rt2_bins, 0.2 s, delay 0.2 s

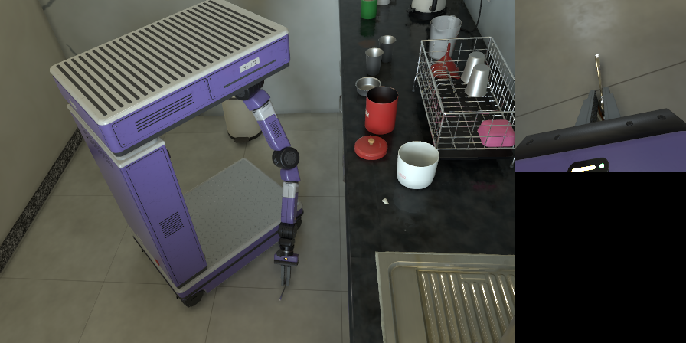R 65 -449 22, -46 -37 -81, -63 78 0, 13. Camera -569 -1403 1859, 38 62 -69, 78 -61 -12

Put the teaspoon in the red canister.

0 146 136 128 127 128 111 224
